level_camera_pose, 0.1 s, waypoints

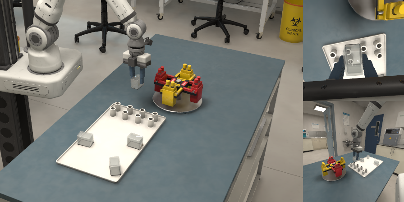R -33 932 1669, 4 100 -7, 86 -7 -50, 35. Base. Camera 1093, 2 53 85, 100 -3 0
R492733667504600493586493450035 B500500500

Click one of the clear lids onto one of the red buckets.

R503727684504600492587492451000
